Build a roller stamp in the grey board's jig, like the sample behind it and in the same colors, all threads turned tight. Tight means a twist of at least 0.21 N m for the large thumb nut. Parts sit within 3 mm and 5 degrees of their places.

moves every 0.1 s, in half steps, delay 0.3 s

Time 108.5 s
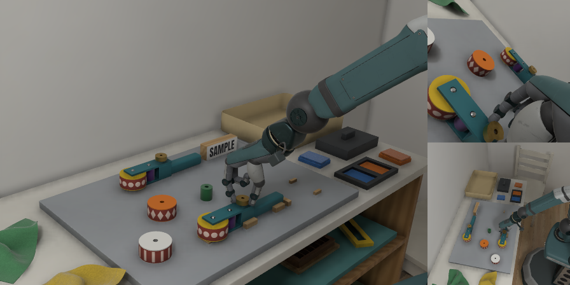C523 R524626477500600500419500559009t507529624i520562625m507544572e608524420

Rt507495500i497506500
Rt499496500i500504500
Rt492498500i507501500
Rt485503500i514497500
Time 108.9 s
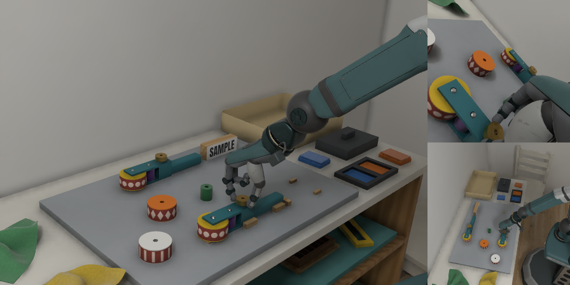C523 R524626477500600500419500559014t516526624i515567625m507544572e608523420

Rt484507500i516493500
Rt489509500i510492500
Rt498510500i502491499
Rt506512500i495489498
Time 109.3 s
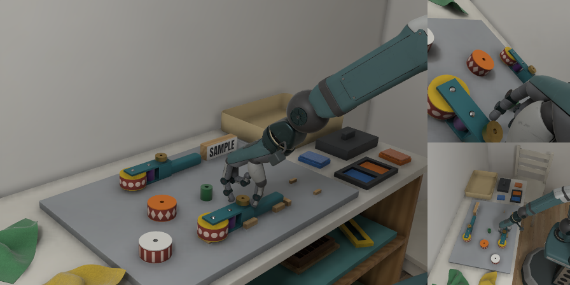C523 R525626477500600500420500559016t506524624i526568626m507544572e608523420

Rt509512499i493488497
Rt510507500i494492498
Rt510506499i495493497
Rt510506499i494494497
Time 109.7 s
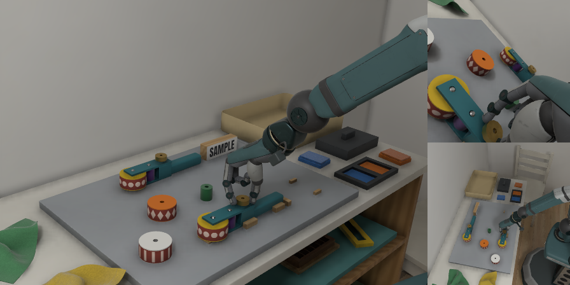C523 R525626477500600500420500560002t500534624i530558625m507544572e608523420

Rt511506498i493494497
Rt512507497i493494497
Rt513508497i493493497
Rt513509497i494492497
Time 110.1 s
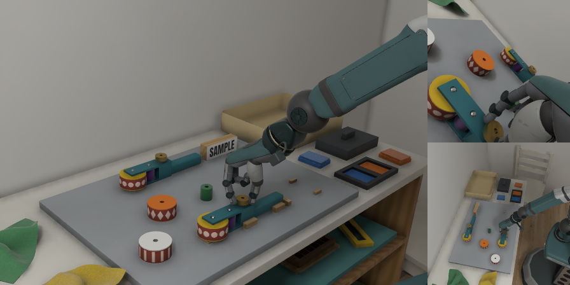C523 R525626477500600500419500559004t503532624i527559625m507544572e609523420

Rt513510497i495491497
hold
Rt509509498i498493498
Rt509501500i498500500
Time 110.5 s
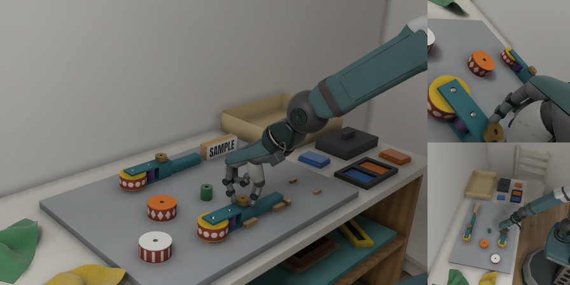C523 R524626477500600500419500559009t507529624i519563625m507544572e608524420

Rt509495500i498506500
Ri498506500
Rt502496500
Ri500502500
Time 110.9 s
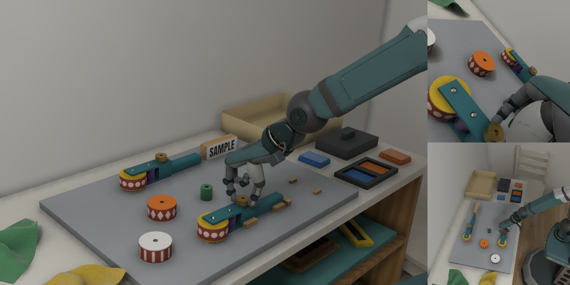C523 R524626477500600500419500559013t512527624i516565626m507544572e608524420

Rt499499500
Rt500501500
Rt499500500m500500501
Ri500501500m499500502
Rt498500501
R500500500498502501500t499500501
R501500502496508505500m500499501
R501500502493514507500
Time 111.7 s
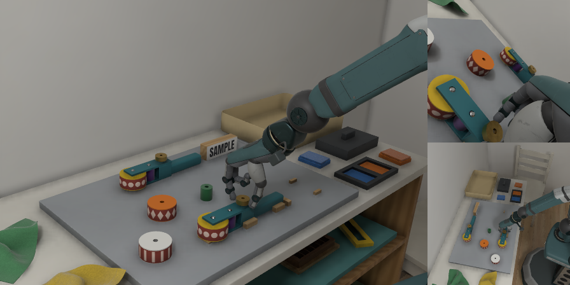C523 R525626477500600500420500559019t516523624i515570626m506544573e608524420

R504498502490520510500
R504498502488522511500
R504500502490520510500
R502500503493516507500
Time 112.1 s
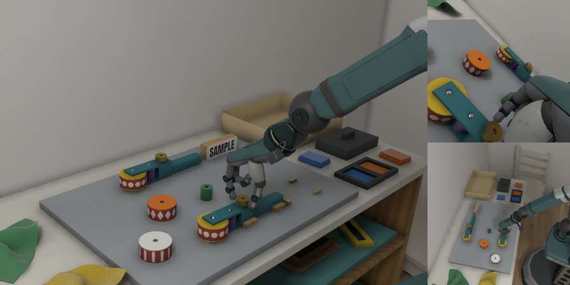C523 R525626477497600497424500565019t515523625i515571626m506543574e609523420

hold
hold
R500500500500500500500t500503500i500497500
Rt500506500i500494500
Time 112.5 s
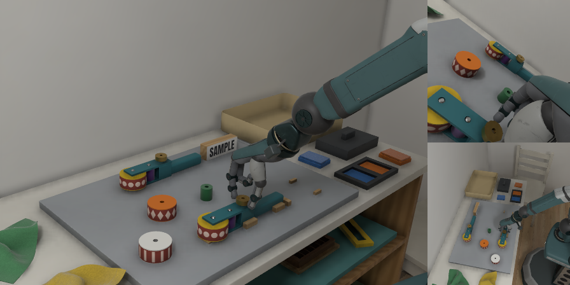C523 R525625478490599491433500575019t515523625i515571626m506543574e609523419

Rt500506500i500494500
Rt500506500i500494500
Rt500501500i500498500
Rt500505498i501495498m500500499
Rt500509497i501491497m500500497
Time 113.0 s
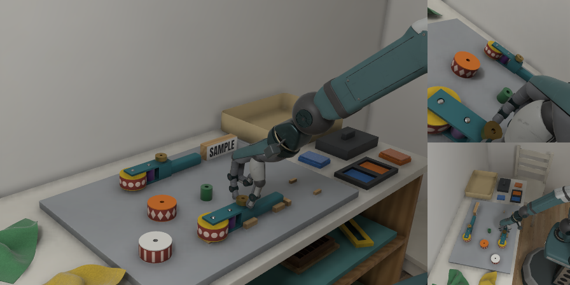C523 R525625478489599491434500575013t515527625i515566626m506543574e610523419

Rt501512497i502489497
Rm500500497
Ri501490497m500500497
Rm500500497
Rm500500497
hold
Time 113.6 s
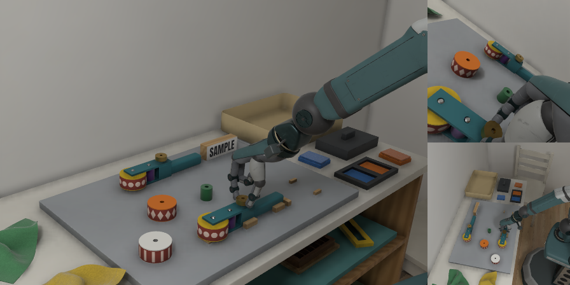C523 R525626478489599491434500575010t516528624i516565625m506543571e609523419

Rm500500497
hold
Rm500500497
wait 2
Rt500511497m500501499
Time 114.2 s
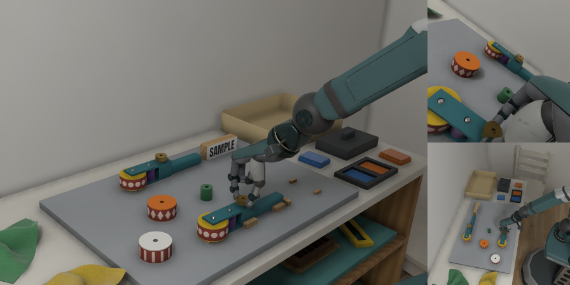C523 R525626478489599491433500575011t516528624i515565625m506543566e609523419

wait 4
Rt500508498i501492498m500500501
Rt500498500i500502500m500500502
Rt499495500i500505500m500500503
Rt495497500i505504500m500500503
Rt489500500i511500500
Rt485505500i514495500m500500502
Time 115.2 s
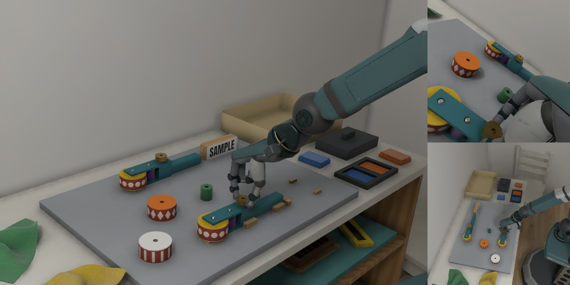C523 R525625478489599491433500575013t515527624i515566625m506544565e609523419

Rt487507500i512493500
Rt495509500i504492500m500500502
Rt504511499i497490498
Rt510513499i494488497
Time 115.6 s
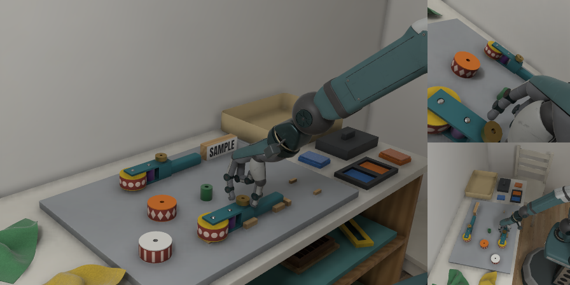C523 R525625478489599491433500575013t502527625i528566625m506544568e610523419

Rt511508499i495491497
Ri495492497m500500501
Rt510507499i494492497
Rt511507499i494493497
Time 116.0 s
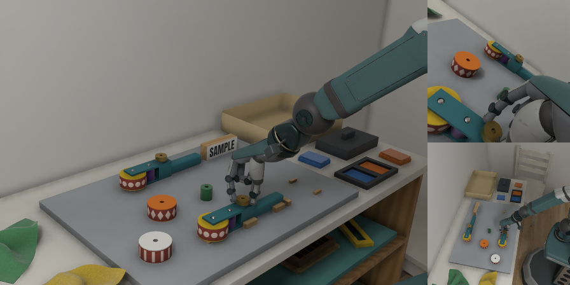C523 R525625478489599491433500575002t501534625i529559625m506544569e610523419

Rt513507498i494493497
Rt514508498i494493497
Rt515508498i494492497
Rt515509498i495491497
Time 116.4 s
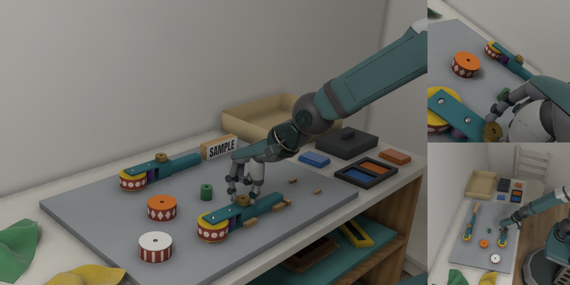C523 R525625478489599491433500575004t502533624i525560625m506544570e609523419

Ri496490497
R504500502t511498501i495502500
Rt511495501i497505500
Rt510495500i498505499
